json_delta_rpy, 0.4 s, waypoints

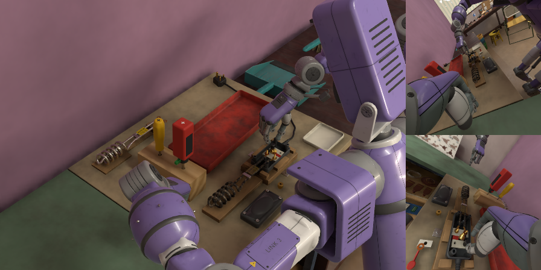R 440 -76 922, 0 0 -100, 20 98 0, 9, tips 15 30 124, 15 64 125, 7 43 74, -10 41 66. L 329 359 982, 0 0 -100, -36 93 0, 0, tips 21 -44 80, 17 -46 124, 6 -44 75, -10 -40 66. Base. Camera -335 856 1926, 58 -50 -64, -64 -77 2

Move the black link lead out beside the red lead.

{"right": {"position": {"x": -1.9, "y": -1.1, "z": -19.3}, "thumb": {"thumb_x": -0.1, "thumb_y": 0.1, "thumb_z": 0.0}, "index": {"index_x": -0.4, "index_y": -0.2, "index_z": -0.1}, "middle": {"middle_x": -0.1, "middle_y": 0.2, "middle_z": -0.7}, "ring": {"ring_x": 0.0, "ring_y": 0.0, "ring_z": 0.1}}, "left": {"position": {"x": 0.2, "y": -0.2, "z": 0.1}, "rotation": {"roll": -0.1, "pitch": 0.0, "yaw": 0.0}, "thumb": {"thumb_x": 0.1, "thumb_y": -0.5, "thumb_z": -0.6}, "index": {"index_x": -0.6, "index_y": -1.0, "index_z": 0.7}, "middle": {"middle_x": 0.1, "middle_y": 0.2, "middle_z": 0.6}, "ring": {"ring_x": -0.1, "ring_y": -0.1, "ring_z": 0.5}}}
